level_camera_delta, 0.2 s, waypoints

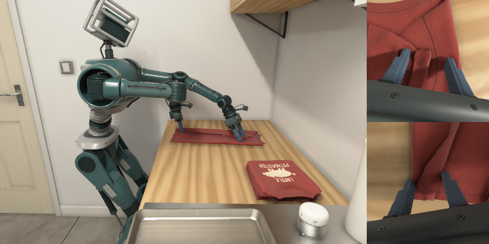R -20 472 1306, 21 96 17, 12 14 -98, 44. L 302 473 1150, 44 87 -24, -50 1 -87, 56. Base. Camera 1329, 0 32 95, 100 1 0

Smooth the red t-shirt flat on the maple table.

R500500500 L495500490500500500500 B500500500
